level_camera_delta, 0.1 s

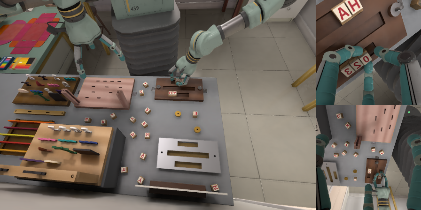R -233 361 397, 0 100 0, 50 0 87, 142, tips 0 -82 147, 71 41 147, -71 41 147. L 54 605 485, -38 92 2, -92 -38 8, 26, tips 0 21 147, 18 -10 146, -18 -10 147. Base. Camera 640, -6 87 49, 100 7 0

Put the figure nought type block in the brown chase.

R500500500 L498499500500500500508t500506500i502496499m499496498 B500500500
